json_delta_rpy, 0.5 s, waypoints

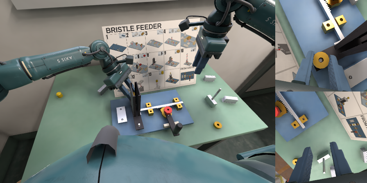R 400 -301 981, 0 0 -100, 94 -34 0, 32. L 424 -58 863, -35 -46 -82, -80 61 0, 26. Base. Head -12 50. Camera 105 -16 1257, 63 -13 -77, -21 -98 0

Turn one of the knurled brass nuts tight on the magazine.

{"right": {"position": {"x": -0.2, "y": 0.2, "z": 0.1}}, "left": {"position": {"x": -0.5, "y": -0.5, "z": -0.8}, "rotation": {"roll": -0.1, "pitch": -0.3, "yaw": -3.1}, "grip": 0.37}, "base": {"forward": -0.1, "left": 0.0, "turn_left": 0.0}}
